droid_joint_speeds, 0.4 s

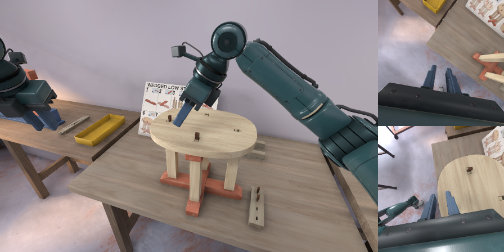R joints 82 32 -52 94 86 -95 -3, 518 -86 360, 23 43 -87, 88 -47 1, 24. L joints 104 45 -86 86 87 -89 -146, 575 244 349, 35 -3 -94, -13 -99 -2, 24. Torso joints 368. Base. Camera 117 -19 579, 84 -19 -51, -22 -98 0

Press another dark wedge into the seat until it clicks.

[-0.40, 0.65, 0.21, 1.10, 0.16, 0.11, 0.44, 0.78, 0.00, 0.00, 0.00, 0.00, 0.00, 0.00, 0.00, 0.78, 0.000, 0.000, 0.000, 0.000]
